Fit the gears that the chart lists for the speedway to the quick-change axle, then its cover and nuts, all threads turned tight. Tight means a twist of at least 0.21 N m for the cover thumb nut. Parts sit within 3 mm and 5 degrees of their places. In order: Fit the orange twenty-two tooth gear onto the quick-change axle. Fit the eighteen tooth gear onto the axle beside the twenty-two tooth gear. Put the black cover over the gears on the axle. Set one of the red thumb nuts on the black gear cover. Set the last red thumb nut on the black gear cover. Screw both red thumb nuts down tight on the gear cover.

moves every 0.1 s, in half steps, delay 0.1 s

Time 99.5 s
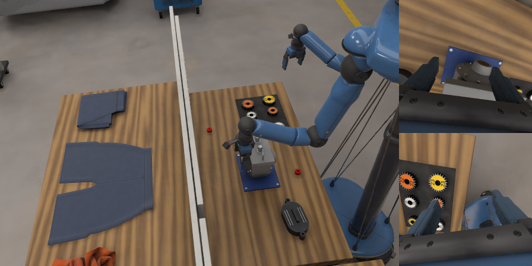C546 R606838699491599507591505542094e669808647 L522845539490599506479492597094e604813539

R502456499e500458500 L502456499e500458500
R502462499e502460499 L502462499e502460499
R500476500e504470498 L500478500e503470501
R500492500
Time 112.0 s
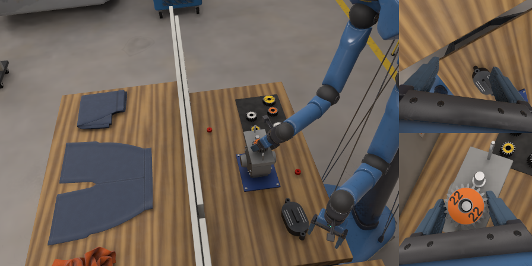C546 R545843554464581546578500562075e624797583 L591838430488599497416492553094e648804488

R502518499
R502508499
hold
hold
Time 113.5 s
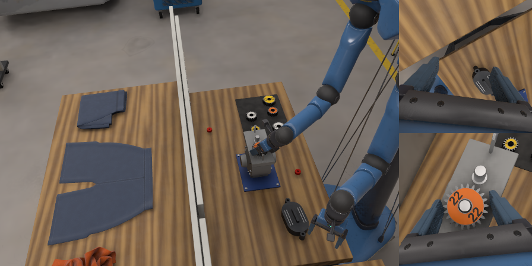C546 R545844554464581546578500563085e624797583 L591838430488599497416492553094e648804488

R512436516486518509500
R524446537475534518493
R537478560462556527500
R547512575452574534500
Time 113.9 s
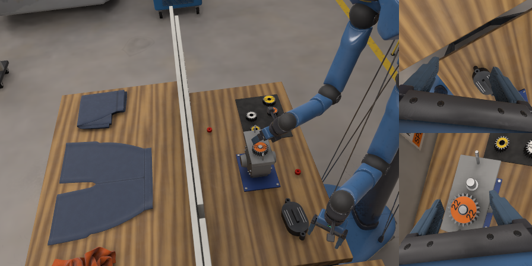C546 R549833559463584540587516546085e627799587 L591838430488599497416492553094e648804488

R552526582447582534500
R549528581446582530500
R545532581447584527500
R539534579445586524500
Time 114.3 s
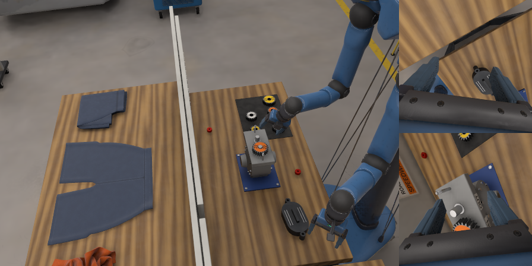C546 R560839577464589527587543475078e642806604 L591838430488599497416492553094e648804488

R533534579446586521500
R529536581446588517500
R525540581446588512500
R521540581447588510500
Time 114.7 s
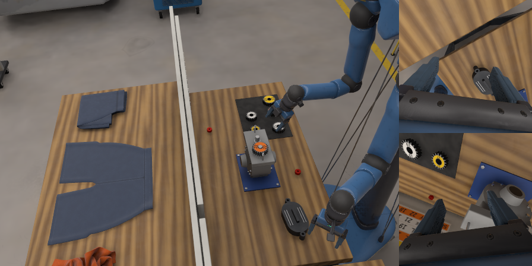C546 R567847595464593512542528414078e660807616 L591838430488599497416492553094e648804488

R518540580448588507500
R516542581446588503500
R514544582446588499500
R512544583446588494500
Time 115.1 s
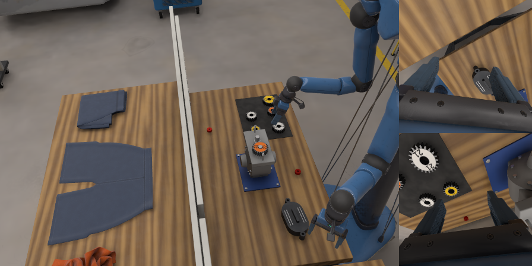C546 R571857613464593497475487404078e671805614 L591838430488599497416492553094e648804488

R511544583447586492500
R511544583450586488500
R512546583449586482500
R511544585449586480500
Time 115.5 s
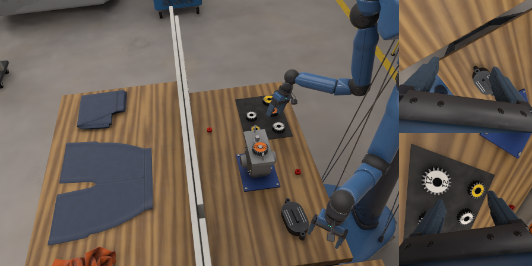C546 R573867632465592482421461452078e667806608 L591838430488599497416492553094e648804488

R511542585450586477500
R512542583448584474500
R513540578451578470500
R510536573455572470500
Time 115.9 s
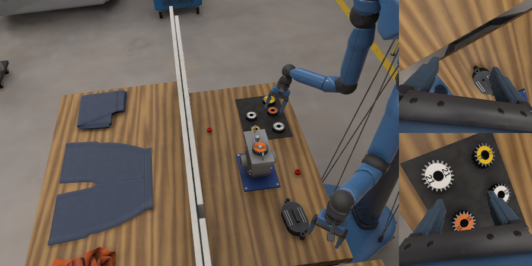C546 R576876650465588468407473526078e654807613 L591838430488599497416492553094e648804488

R508530558466558474500
R506522541475540481500
R503510521487522491500
R503500505498506496500
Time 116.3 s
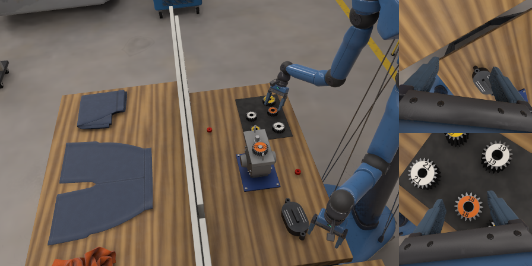C546 R577883662466585459423500564078e644806627 L591838430488599497416492553094e648804488

R502498499
hold
R500502500
R498516501
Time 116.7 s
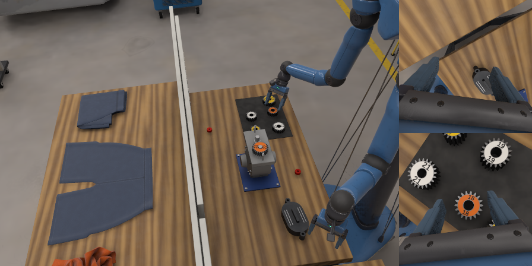C546 R577883662467585460423500564078e644806626 L591838430488599497416492553094e648804488

R496532502500498500500
R498538501
R500536500
R500530500
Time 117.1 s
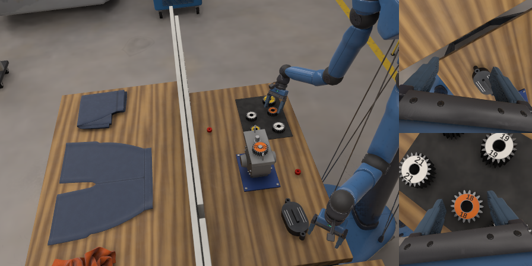C546 R577889662467585459422500563078e641805629 L591838430488599497416492553094e648804488

R500524500500500500460
R500514500500500500460
R500506500500500500460
R500500500500500500460
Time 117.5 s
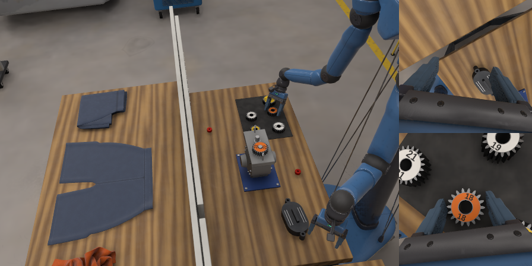C546 R577894662467585459422500563065e639804632 L591838430488599497416492553094e648804488

R500498500500500500460
R500498500500500500490
R500498500500500500490
R500498500500500500490
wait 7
R502466499
R500436496
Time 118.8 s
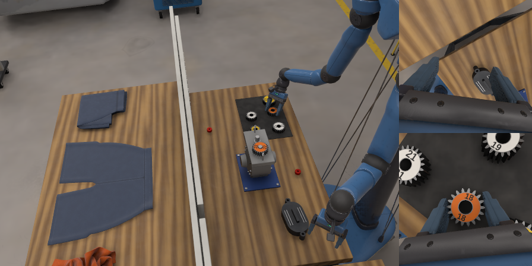C546 R577891662467585459422500563062e641805630 L591838430488599497416492553094e648804488

R497420475500494500500
R494416450500490500500
R490422432500488500500
R487430422498486501500
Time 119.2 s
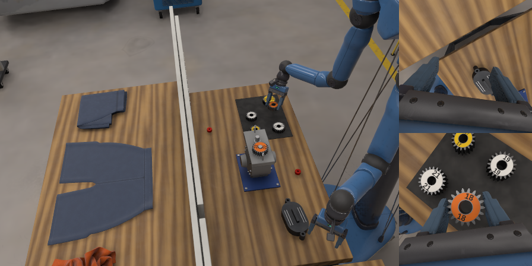C546 R576876654469586458419500559062e645806623 L591838430488599497416492553094e648804488

R485432416498484501500
R485434416498484501500
R488434417498484501500
R488434417498484501500
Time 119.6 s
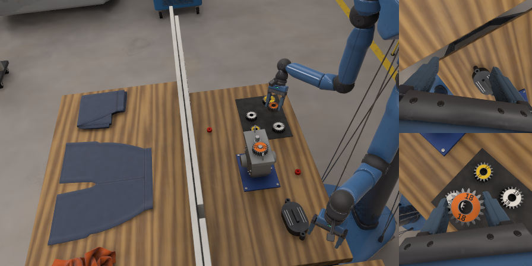C546 R573861636475586455413500549062e651807615 L591838430488599497416492553094e648804488

R486432418499484503500
R485434416498484501500
R482438415498484501500
R477440414498484501500
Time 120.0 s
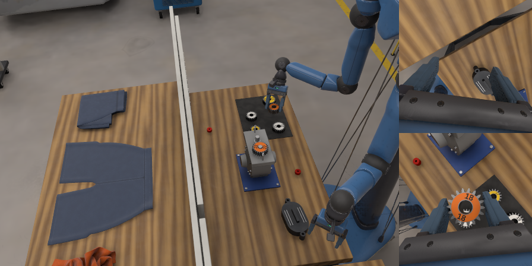C546 R570847617480586452408500538062e654807613 L591838430488599497416492553094e648804488

R472446412498484501500
R466452410498484501500
R459458409498484501500
R455466409498482501500
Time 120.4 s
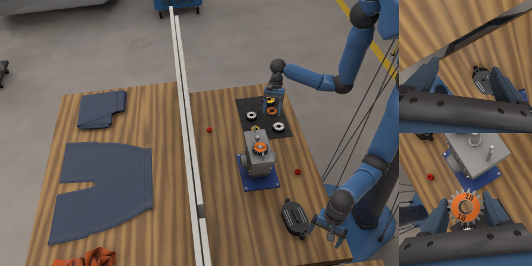C546 R563835595487585450403500525062e647807614 L591838430488599497416492553094e648804488

R450474409498482501500
R447482410498484501500
R446490419498486501500
R449494429498488501500
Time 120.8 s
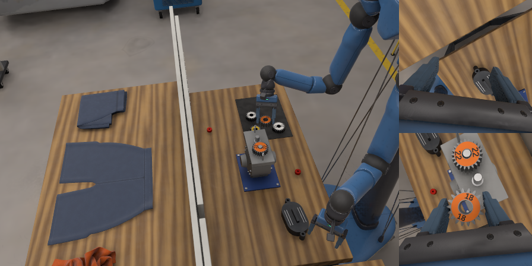C546 R554832578493585448401501514062e636805613 L591838430488599497416492553094e648804488

R457496441499490503500
R466498456501492502500
R481498478
hold
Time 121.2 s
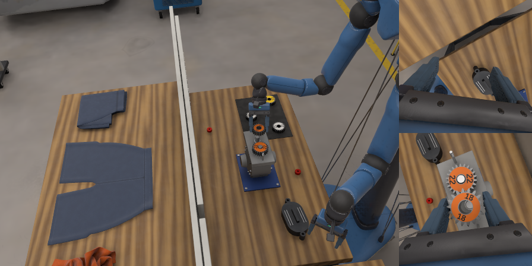C546 R545832566497585448400500507062e625802609 L591838430488599497416492553094e648804488

R498496501498500501500
hold
R500500500
R498518501
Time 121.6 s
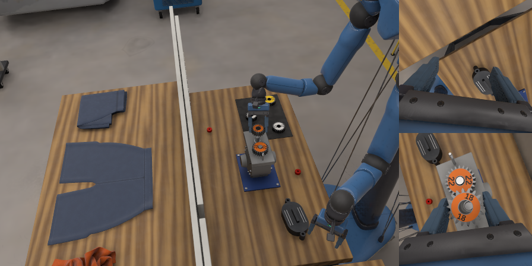C546 R545832566496585448400500507062e624802608 L591838430488599497416492553094e648804488

R496536502
R497538504
R499532503498500501500
R501530502
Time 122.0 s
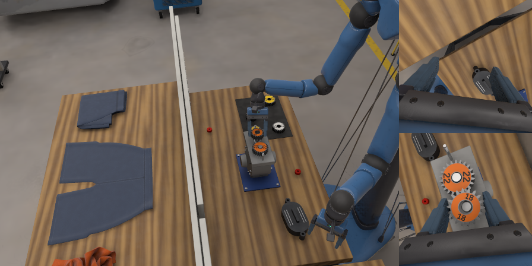C546 R544839566497585447400500507062e624802609 L591838430488599497416492553094e648804488

R503532501
R500530500
R500520500
R500508500
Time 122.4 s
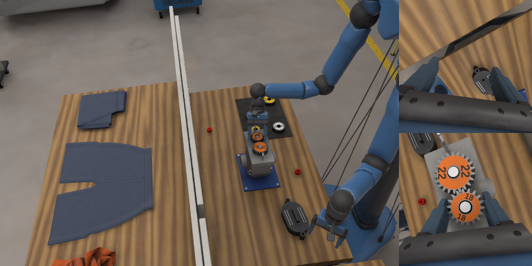C546 R544846566496585447400500507062e625802609 L591838430488599497416492553094e648804488

hold
R501500502
hold
R500502500500500500511
R500500500
hold
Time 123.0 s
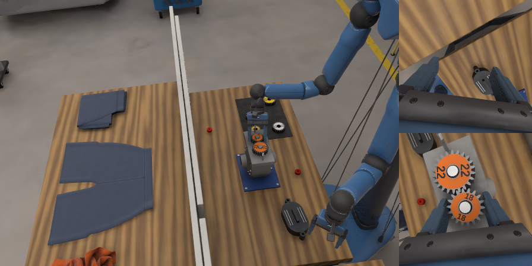C546 R544847566496585447400500507062e625802609 L591838430488599497416492553094e648804488

hold
hold
hold
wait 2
R501470502 L498508514509474500462
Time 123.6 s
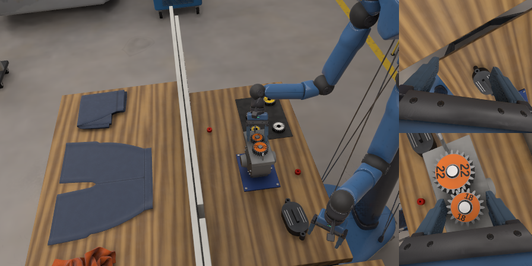C546 R544847566496585447400500507073e625802609 L591838430488599497416492553094e648804488

R502442504501496502500 L494520529518444500500
R501432515507480514500 L493528541522422499500
R504436531511462528500 L490532549527408496500
R507462548515442541500 L490534553530402493500
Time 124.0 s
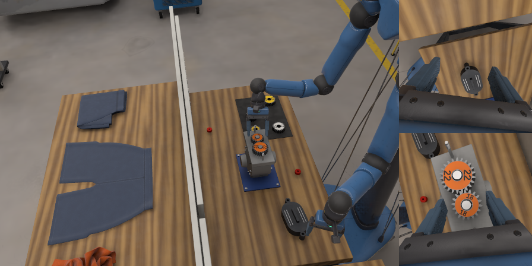C546 R545837567496586449400495500073e625802609 L590842436488599504402488518083e649804490

R508490560522424551500 L492534553530400488500
R510502564527416553500 L492534553531400485500
R508504563528416551500 L490532553530402484500
R508506560529416548500 L489532552530402479500
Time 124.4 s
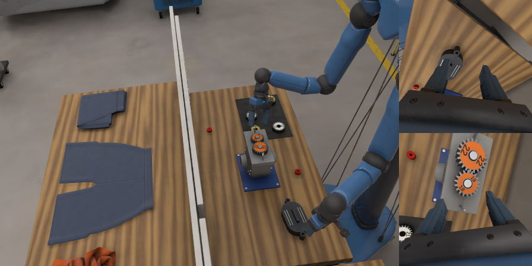C546 R546832580488590458422465447073e629804611 L587849447488598518417501444056e650805492

R507506561533414546500 L489534552530402475500
R503510558536412543500 L492534553530402470500
R501516553538412538500 L491532551531404468500
R497520550539412537500 L489532552530406466500
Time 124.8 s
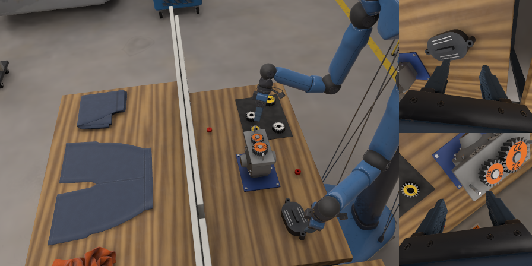C546 R547834593479593470486467407073e635805613 L585857459488594531480528406056e651805494

R494524547540412534500 L489534552530408461500
R492528544543412531500 L491534551531408459500
R491532542547412529500 L491532551530410455500
R487534539550412525500 L491532551531412452500
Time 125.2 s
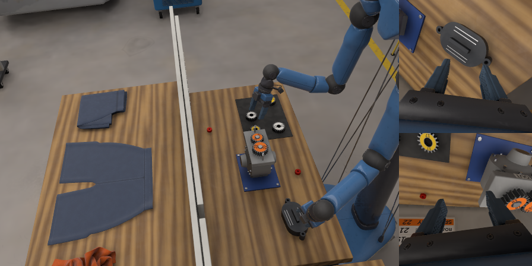C546 R546840605469594484561506421073e642806613 L582866472488588546562543434056e651806495

R487536537550412523500 L491530551530414451500
R483540535551412520500 L490530549529420449500
R482542533553414515500 L492526544526428452500
R481544531557416513500 L494520534521444459500
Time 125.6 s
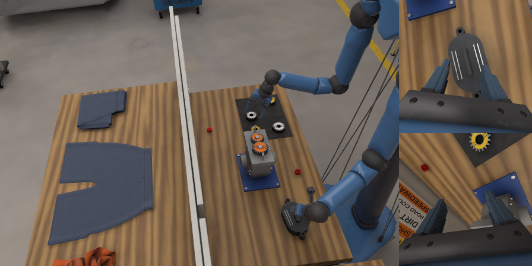C546 R543848612461592495590536474073e644807613 L580872482488582556596523487056e650805495

R481544529558416510500 L496516524515462471500
R480546527561416507500 L497508512508480485500
R477546526562418504500
R479544525558424501500
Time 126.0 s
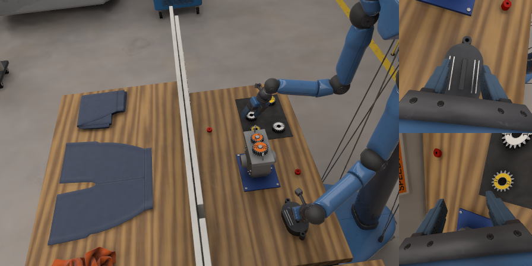C546 R538859620453588509574534558073e645807613 L579876488488577562598500520056e649805495

R482540522555434500500
R485534516544448499500
R490524511532464498500
R494510507517480499500
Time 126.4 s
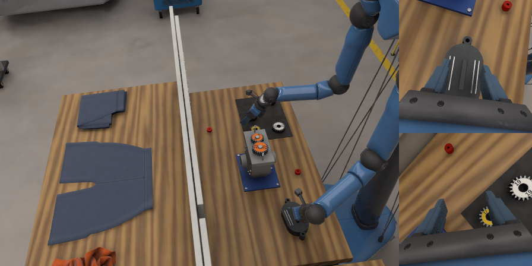C546 R534867624447583517542508590073e644807613 L579876488488578562598500520056e649805495

hold
hold
hold
hold
hold
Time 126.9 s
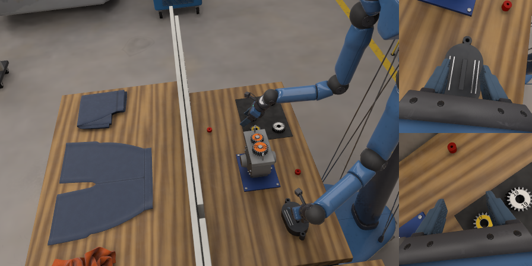C546 R533869625446582519534501594073e644807613 L579876488487578562598500520056e649805495

R500502500
hold
hold
hold
L500520500500498500474
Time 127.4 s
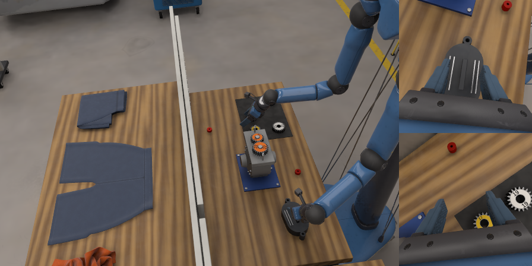C546 R533869625446582519534501594073e644807613 L579876488488578562598500520056e649805495

L500540500
L500544500
L500536500
L500520500
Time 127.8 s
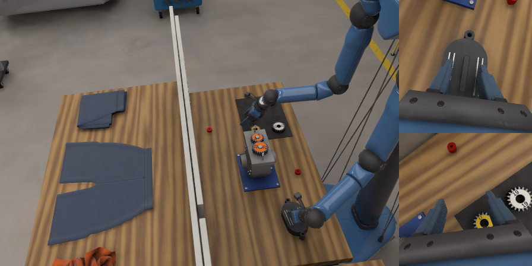C546 R533869625446582519534501594073e644807613 L579883488487577562598500520039e647805493

L500506500
hold
L503500501497500499470
hold
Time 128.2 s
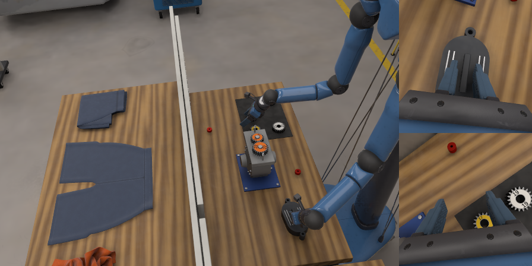C546 R533869625446582519534501594073e644807613 L579885488487578562598500521023e645804493

L500500500500500500500
hold
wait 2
L498470501
L501438506
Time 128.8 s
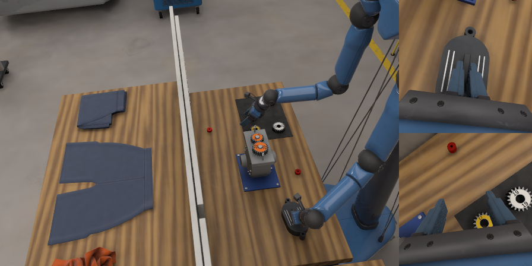C546 R533869625446582519534501594073e644807613 L579883488487578561598500521012e647805494

L504420527
L509412551
L512412567503502501500
L511418575503504501500
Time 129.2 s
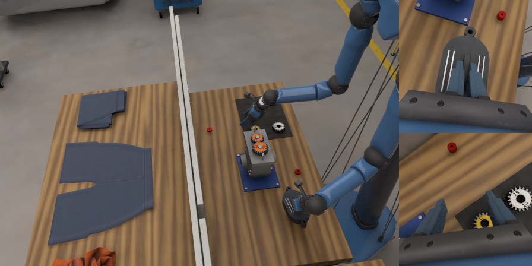C546 R533869625446582519534501594073e644807613 L581865497488578561598500520012e656807501

L509422575500504500500
L509424575500504500500
L504426578503504501500
L498428580
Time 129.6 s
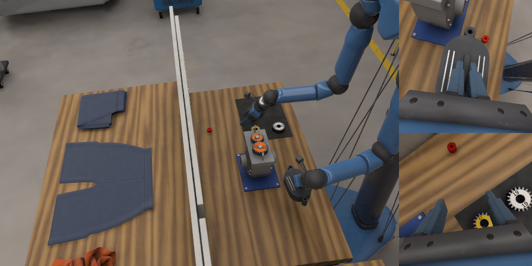C546 R533869625446582519534501594073e644807613 L583850512489579561598500518012e663807505

L492432586503504501500
L486436586
L476440589500502500500
L469444590500504500500
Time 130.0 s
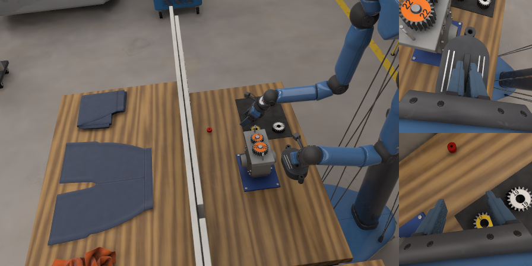C546 R533869625446582519534501594073e644807613 L581836531491578561599500516012e664807506

L466450591
L460454589503502501500
L457460587503502501500
L457466582501502502500
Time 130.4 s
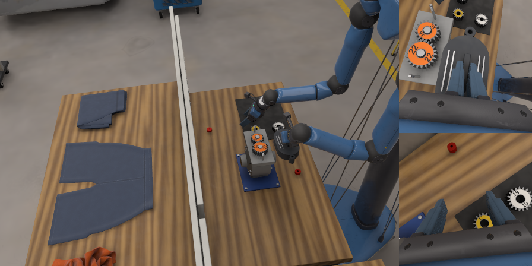C546 R533869625446582519534501594073e644807613 L572825554493578562599499513012e651806508

L465472565501502502500
L473478546501502502500
L483488526
L494494507
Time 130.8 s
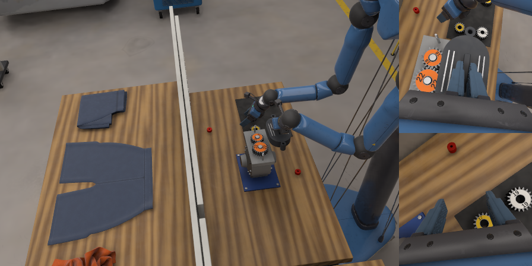C546 R533869625446582519534501594073e644807613 L566821565493578562599500511012e644805511

hold
hold
L476496496
L451498494
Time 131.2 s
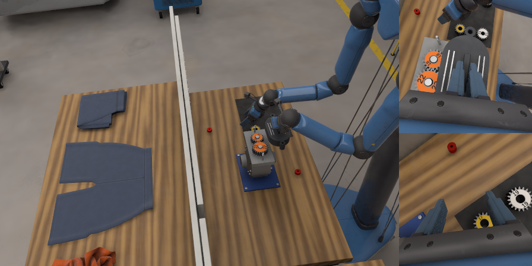C546 R533869625446582519534501594073e644807613 L566821565493578562599500512012e643804511

L434498491502502499500
L427498490
L431504490
L447510492
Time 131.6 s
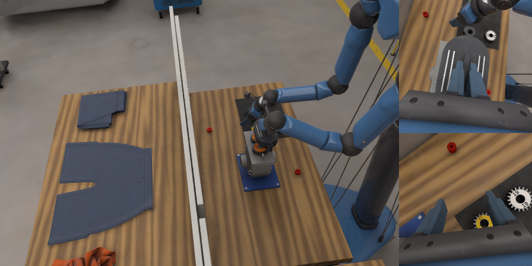C546 R533869625446582519534501594073e644807613 L550822563494578563599499510012e631801512

L473518495
L495526498
L504534498
L504536498
